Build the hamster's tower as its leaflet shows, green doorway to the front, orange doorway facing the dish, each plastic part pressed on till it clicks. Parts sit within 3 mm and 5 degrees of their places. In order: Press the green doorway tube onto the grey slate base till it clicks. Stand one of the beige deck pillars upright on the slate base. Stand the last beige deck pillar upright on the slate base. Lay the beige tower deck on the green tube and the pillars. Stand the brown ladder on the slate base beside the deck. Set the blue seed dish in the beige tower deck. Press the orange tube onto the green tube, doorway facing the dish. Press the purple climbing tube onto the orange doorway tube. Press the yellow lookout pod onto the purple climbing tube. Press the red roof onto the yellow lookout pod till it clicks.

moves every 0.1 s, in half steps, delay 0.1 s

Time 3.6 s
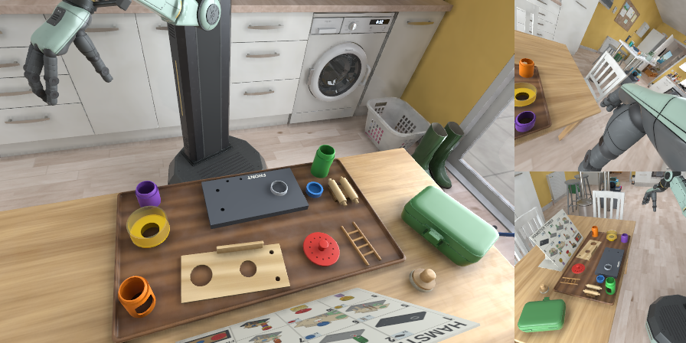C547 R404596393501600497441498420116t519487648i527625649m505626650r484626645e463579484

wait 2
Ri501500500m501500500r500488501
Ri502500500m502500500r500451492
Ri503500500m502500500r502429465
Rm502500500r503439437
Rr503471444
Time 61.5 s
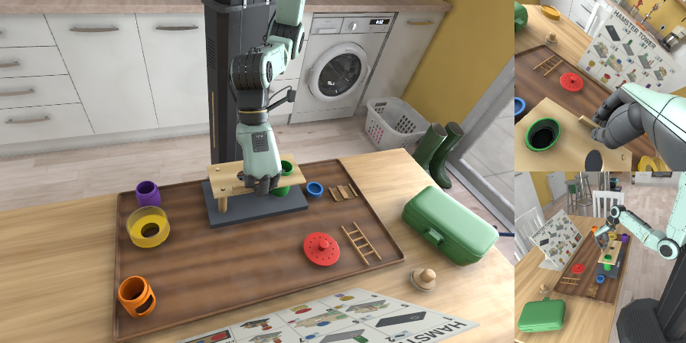C547 R513633358496599514526514404004t520543649i531565650m508566650r487552567e528585459

Ri500501500m500501500
Rt500500499i500501500m500501500
Rt500499500i500502500m500502500
Rt500495500i500507500m500506500r500499502
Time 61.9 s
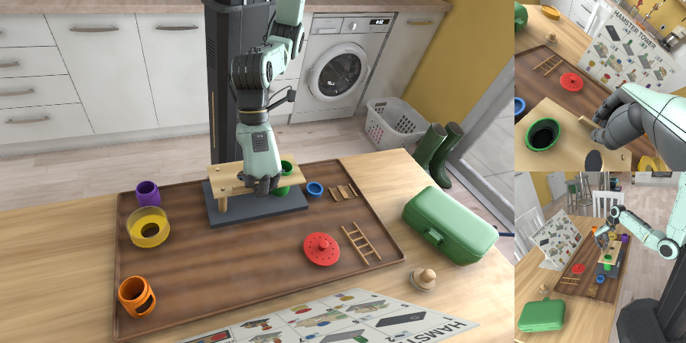C547 R513633358496599514526514404008t519541649i531567650m508568650r487552567e528585459

Rt500491500i500510500m500509500r500498506
Rt500493500r500497508
Rt500497500r500498508
Rr500499506
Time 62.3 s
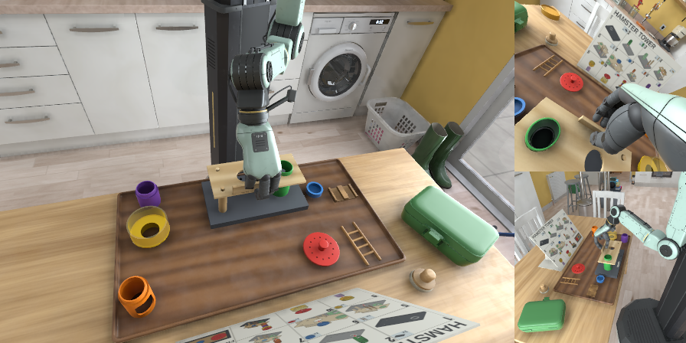C547 R513633358496599514526514404023t519534649i531576650m508576650r487549573e528585459

Rr500500504
R500498500
R500486500
R500470500r500500501
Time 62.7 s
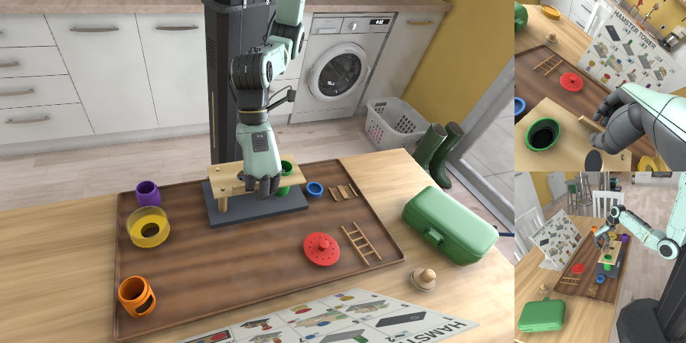C547 R513633358496599514526514404025t519534649i531578650m508578650r487549579e528585459

R500464500
R500466500
R501480502
R500494500
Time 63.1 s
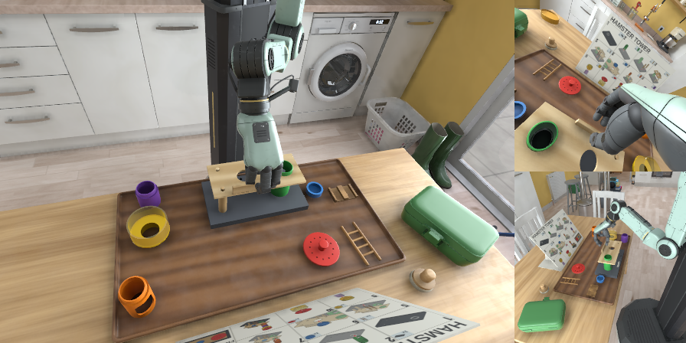C547 R513626358496599513526514404025t519534649i531578650m508578650r487549580e527585458

R500500500
hold
hold
Rt500495501i499507501m500496497
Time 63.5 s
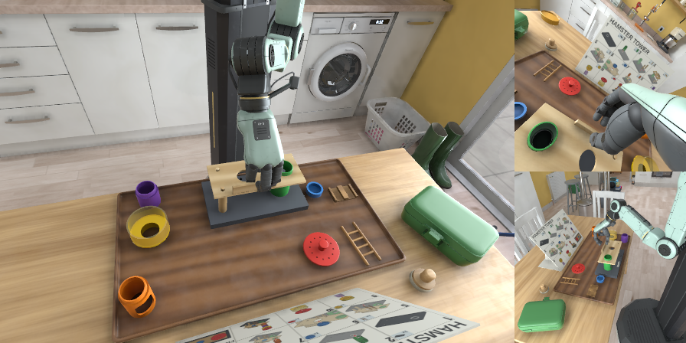C547 R513625358496599514526514404025t519534649i531578650m508578650r487549580e527585457

Rt500481503i497522503m498482483
Rt500465501i496536501m499475462
Rt500460498i492537498m500483452
Rt500470496i493526495m501493459
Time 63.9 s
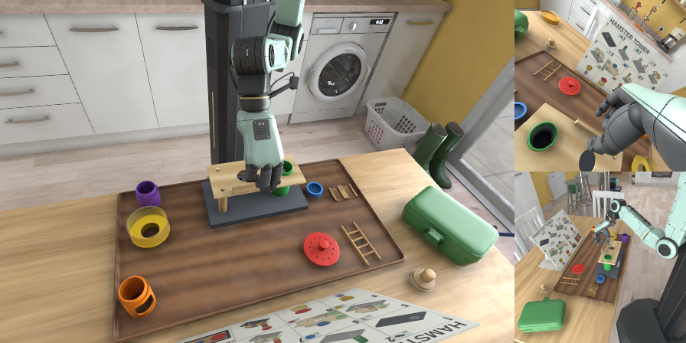C547 R513625358496599514526514404044t519517651i529599653m506560632r487549580e527585457

Ri493513496
Rm500499491
hold
hold
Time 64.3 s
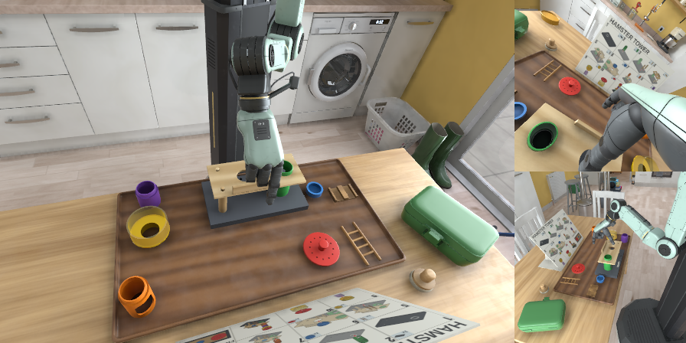C547 R513625358496599514526514404082t519488648i520625648m507553591r487549580e527585457

hold
hold
hold
R522500490498510501500t501503501i500490502
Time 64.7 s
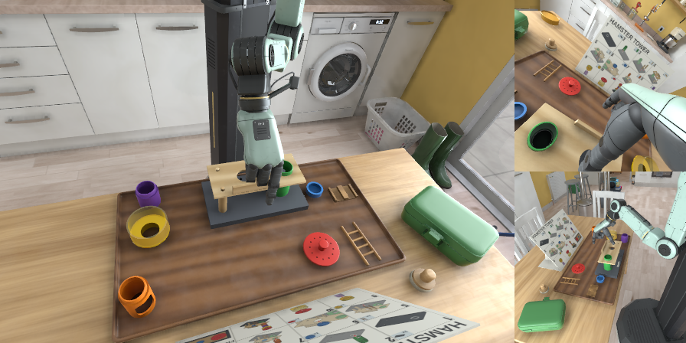C547 R513625358496599514526514404083t519487647i520625648m507552590r487549580e527585457

R543502479497520499500t501506501i500487502
R562506471497530499500t500510501i499485501
R574508466496538501500t500511500i500488500
R575506468494542499500t500511500i500489500
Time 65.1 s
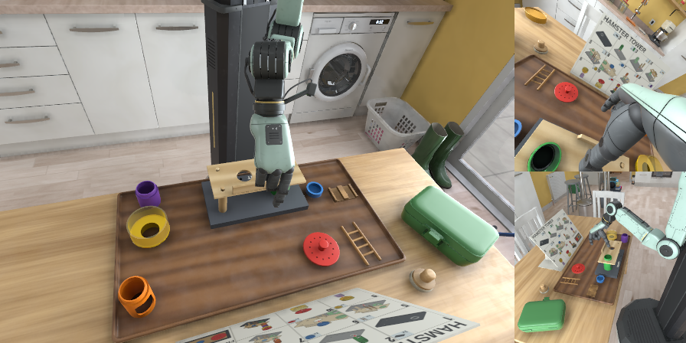C547 R522625354498599513512513402070t520493649i520612650m507552590r487549580e527585458

R570506471494544499500t500511500i500490494
R568508472493544500500t500510500i501489488
R568508477493544500500t500510496i500496493
R568510480496544501500t500511489i500497493
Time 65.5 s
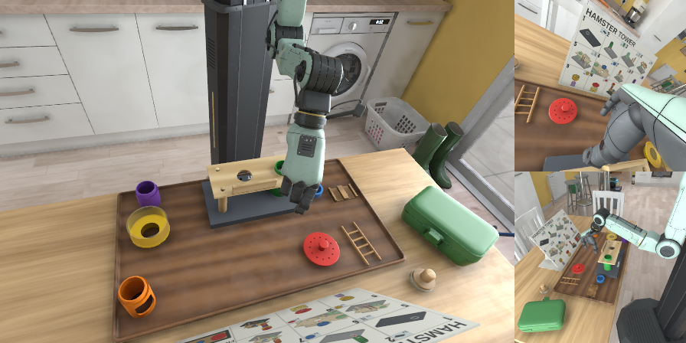C547 R540627346502600508474509404047t520508649i520595642m507552590r487549580e528585454

R570512478496546501500t501508493i500499499m500500499
R572514479496548501500t500504503i501492496m501500497r500500498
R577514478497550502500t500497503i500500498m501500500r500499500
R581514478497552502500t500501493r500500501
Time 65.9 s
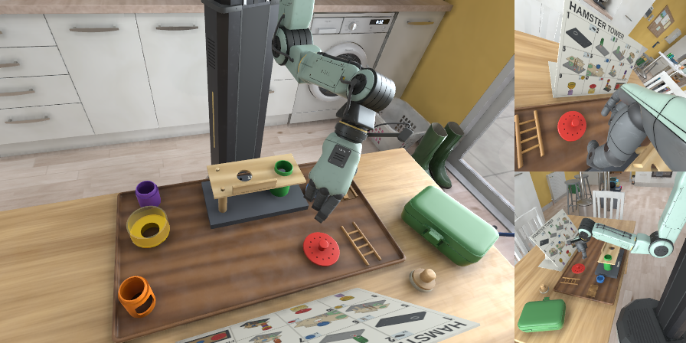C547 R553630341503600505445505417036t520518642i520593639m508552589r487549580e533584445

R584514479497552502500t500505495i500500501m499500500r500501500
R584514479497546502500t499499498i500501500m499500500r500501500
R581512481497540502500t500500497
R571510485499534503500
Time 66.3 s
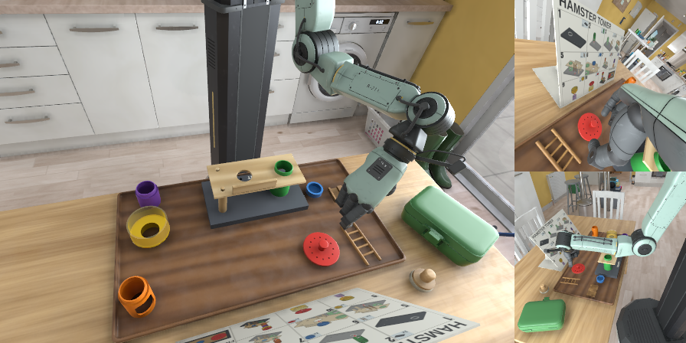C547 R574634335501600500415501447035t520518640i521592637m507552589r487549579e551577425

R561506487501526502500
R541504493500516500500
R515500497
hold
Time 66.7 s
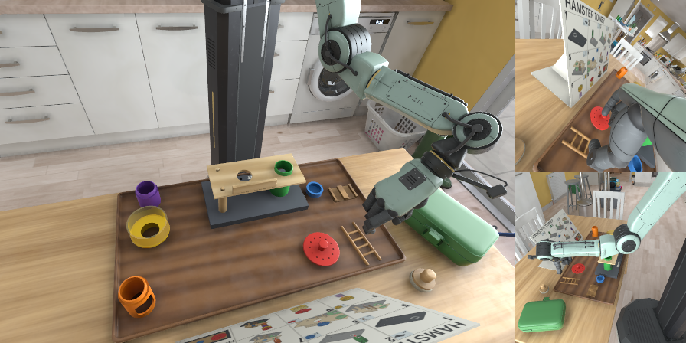C547 R585635333499600500407499462035t521519636i520593637m507552589r487549579e560571417

hold
hold
R500506500
R500520500e498518501
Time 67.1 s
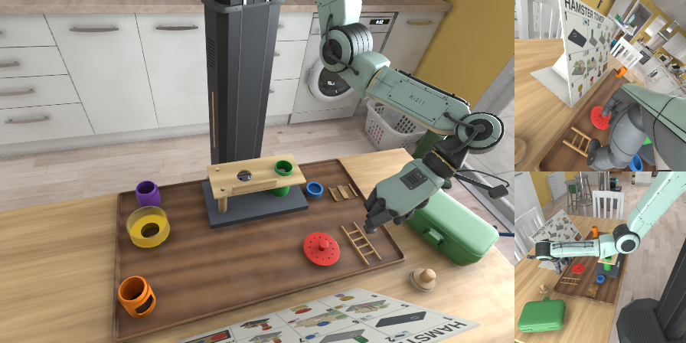C547 R585635333500600500408500462035t521519636i520594637m507552589r487549579e559571417

R500534500e500536500
R500544500e500544500
R500552500e500542500
R500550500e500540500
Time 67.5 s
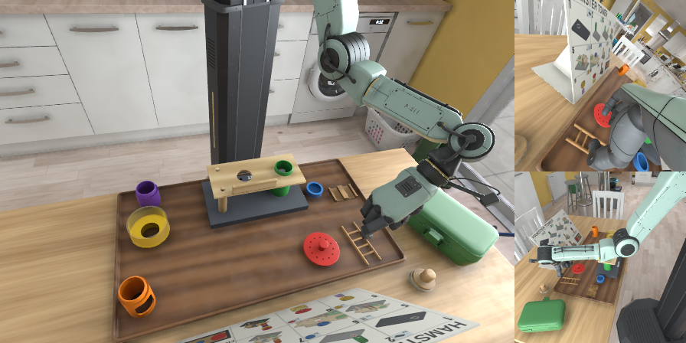C547 R585642333500600500408500462035t521519636i520594637m507552589r487549579e560577417

R500538500e500540500
R502536499e500540500
R500540500e500542500
R500534500e498542501
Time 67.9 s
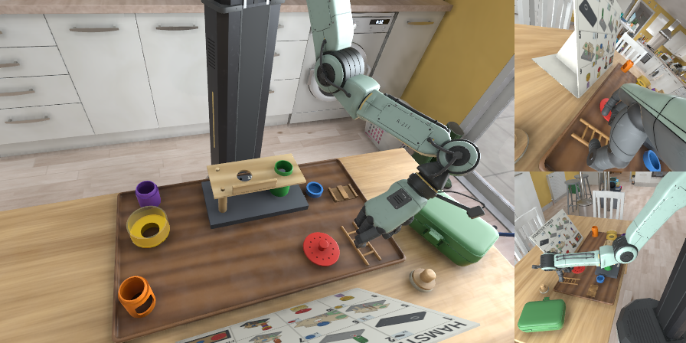C547 R585653333500600500408500462035t521519636i520594637m507552589r487549579e560588417

R500520500e499536503
hold
hold
hold
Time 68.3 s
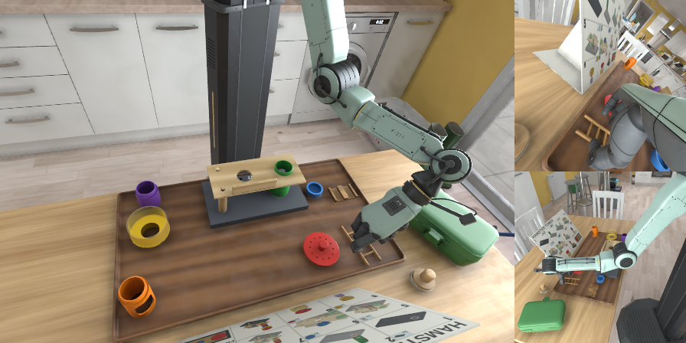C547 R585657333500600500408500462035t521519636i520594637m507552589r487549579e559593417

hold
hold
R500516500
R500528500
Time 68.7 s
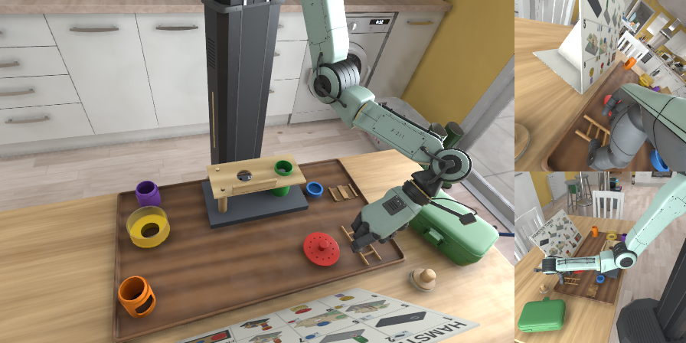C547 R585657333500600500408500462035t521519636i520594637m507552589r487549579e560593417

R501530502
R502526499
R500518500
R500512500t500501497i500499497
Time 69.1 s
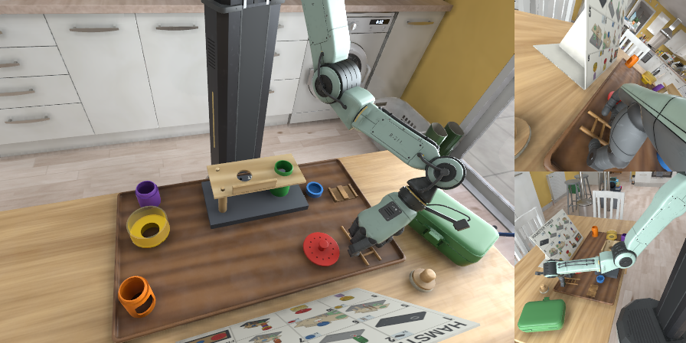C547 R585664333500600500408500462035t521519636i520594637m507552589r487549579e560592416

R498510501t501504493i501495493
R498512501t502508494i502492494
Rt502510496i502490497
R502502499t500502501i500498499
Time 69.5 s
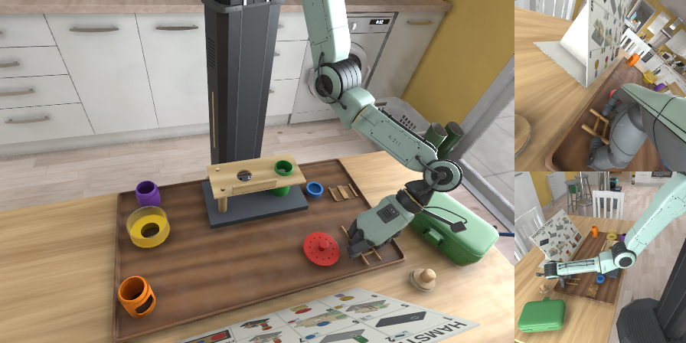C547 R585665333500600500408500462029t521523630i522589631m507552589r487549579e560592416

R500502500t500501499i500499499m501500498r500500498
Rt500502498i500498498m501500497r500500497
Rm500500497r500500497
Rt501504499i501496500m500500497r500500498
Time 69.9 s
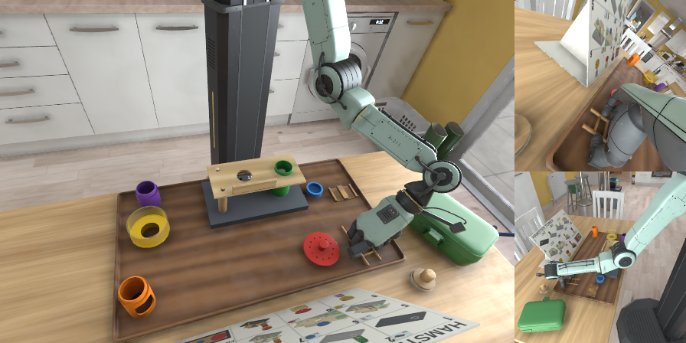C547 R585666333500600500408500462025t522526629i522586630m508552588r487549578e560592416

Rr500500498
Ri501495499m500500498
Rt500504499m500500498r500500498
R500498500
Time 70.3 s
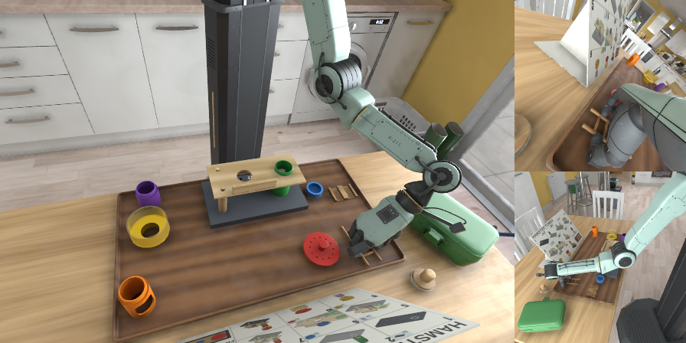C547 R585666333500600500408500462024t522526629i523586630m508552585r487549575e560592416

R500478500t500505499i500494499m500500498
R497456499499500498500
R491444501488500493500t500507498i501493498r500501498
R485442503477502491500t500508498i501492498m500501498
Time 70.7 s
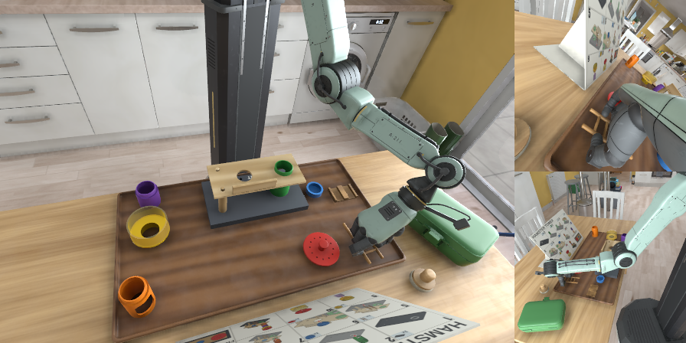C547 R585659333501600498408500462024t522526629i522586631m508552582r487549574e557595419

R482442505473502489500t500509497i501491497r500501498
R479438504468502488500
R476436504461504485500t501510497i502490496m500500499r500500498
R474434505455504482500
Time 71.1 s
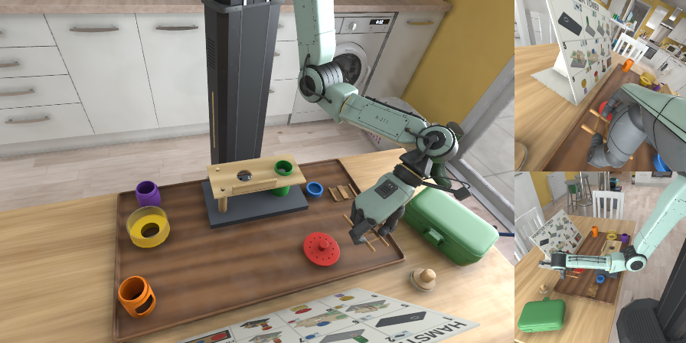C547 R581647333509597479407500463024t522526629i522586631m508553581r487550572e551600428

R470430505449504481500t501511497i502489496m500500498r500501498
R467428505445504478500
R469428504443504478500t500513496i502488495m500500498r500501499
R471430503443506478500
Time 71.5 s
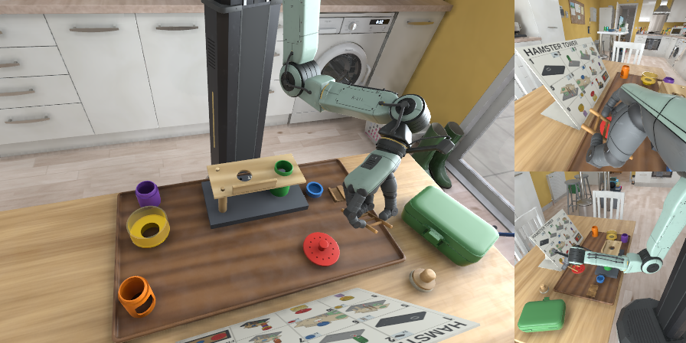C547 R575629332522577441406500465024t523526629i523585631m508553579r487551570e536606447

R472432501441506479500t500514496i502487495m500501498r500500499
R472430501441504479500
R473430503444504480500
R475430502447504482500
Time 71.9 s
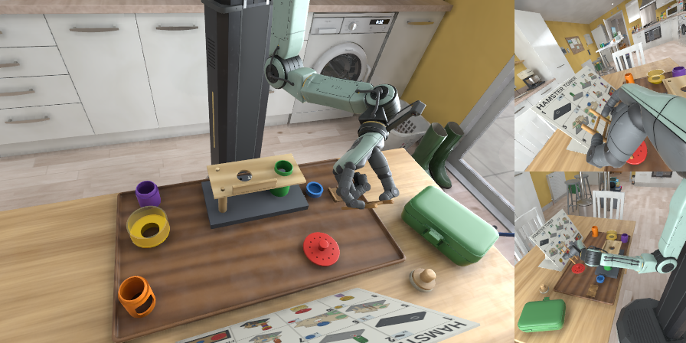C547 R569613332528547416405500468025t522526629i523586631m508554577r487551569e529607457

R478432500451502484500m500500499r500501499
R480438499458502487500
R483446499467504490500
R487458499478502493500
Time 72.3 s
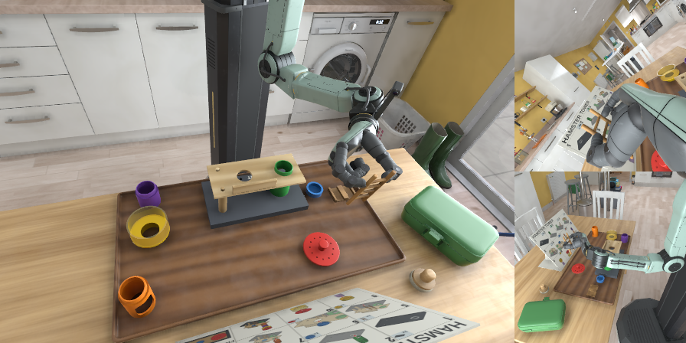C547 R564595331529508405404500471025t522526629i523586631m508554576r487552568e524607462

R494478499488500496500
hold
hold
hold
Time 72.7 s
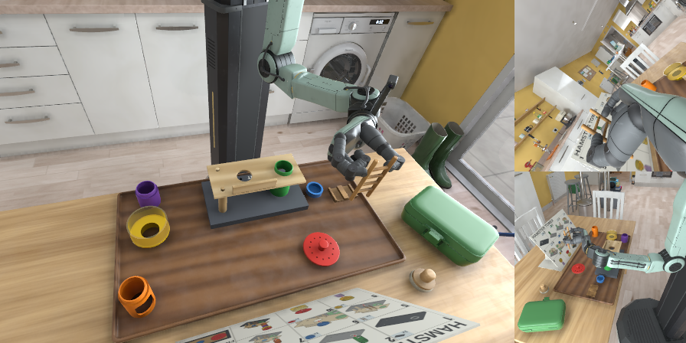C547 R563591331529500404404500471025t522526629i523586631m508554576r487552568e524607463

B496500500
B488500500
B477500500
B468500500
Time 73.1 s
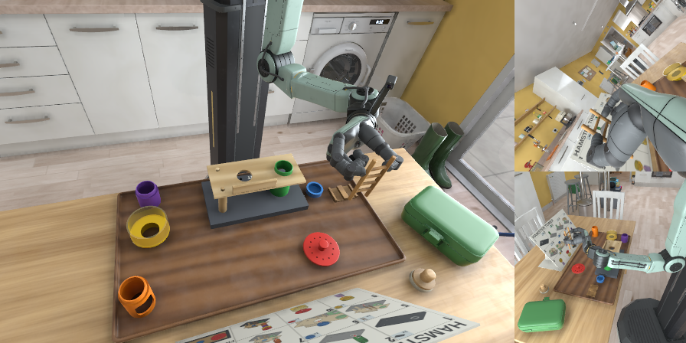C547 R561591333529500404404500471025t522526629i523586631m508554576r487552568e521607467

B460500500
B452500500
R498500501 B447500500
B444500500
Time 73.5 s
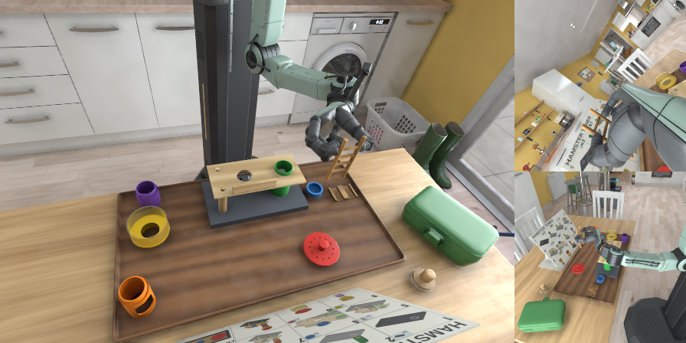C547 R548591349529500404404500471025t522526629i523586631m508554576r487552568e508607483

B442500500
B442500500
B445500500
B449500500
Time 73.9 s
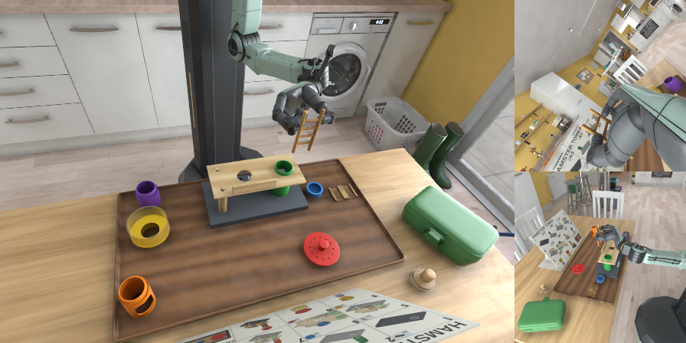C547 R534591366529500404404500471025t522526629i523586631m508554576r487552568e496607498

B455500500
B462500500
B470500500
B480500500
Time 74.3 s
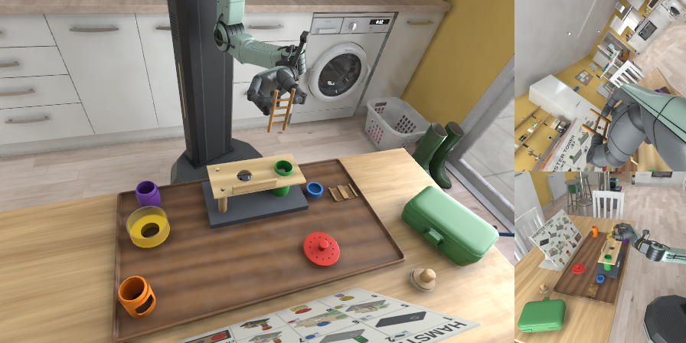C547 R520591384529500404404500471025t522526629i523586631m508554576r487552568e481607516

B491500500
hold
hold
hold
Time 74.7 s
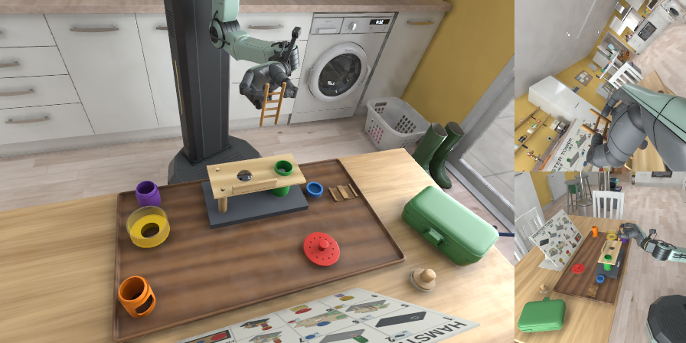C547 R518591386529500404404500471025t522526629i523586631m508554576r487552568e479607517

hold
R501502509503500512500
R506508513508500526500
R509512518512502537500
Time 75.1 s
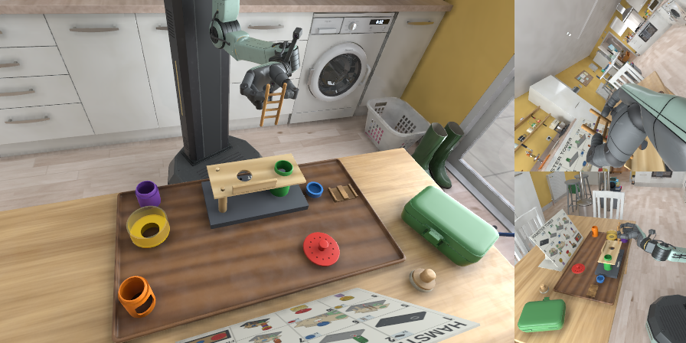C547 R518592387529504404404494471025t522526629i523586631m508554576r487552568e479607518

R510512522516502547500
R510512522518500553500
R510512522518500557500
R511514521519502559500
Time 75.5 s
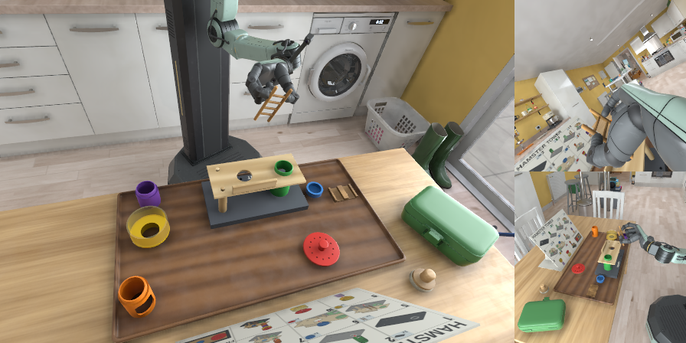C547 R520595392522526406412464469025t522526629i523586631m508554576r487552568e476607520

R513514520519502559500
R513514520519502559500
R512514518519502559500
R511514517521502558500
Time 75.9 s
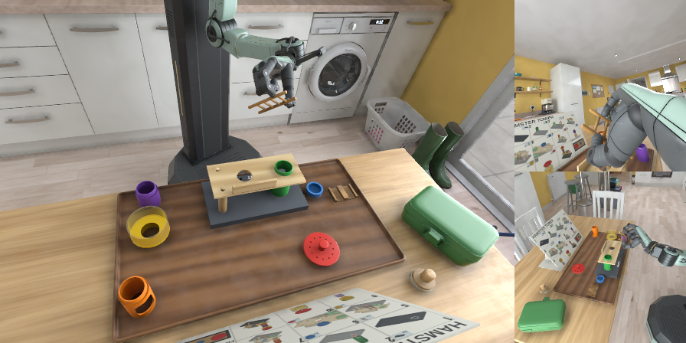C547 R522599397503547412435434462025t522526629i523586631m508554576r487552568e476607519

R510516515521502558500
R510518515522502560500
R509518513522502560500
R508518512521502558500
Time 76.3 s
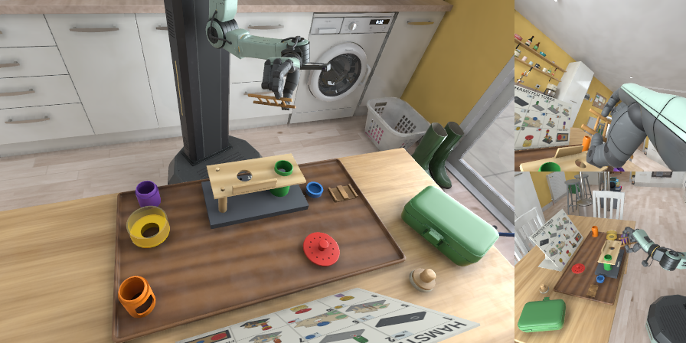C547 R523603400480557420464420452025t522526629i523586631m508554576r487552568e477607518

R506518513521502558500
R503520512521502558500
R501522509524502558500
R498522508524502558500
